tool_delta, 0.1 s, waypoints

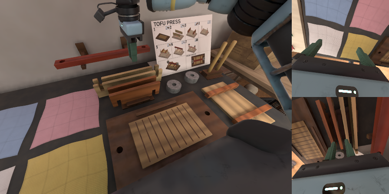R -52 203 386, 0 100 0, -38 0 93, 28. L -469 169 34, 0 100 0, 93 0 37, 110. Base. Head -22 50. Camera 413, 0 77 64, 100 0 0

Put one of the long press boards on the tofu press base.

R516532566500502499500 L500500500 B500500500 E501501
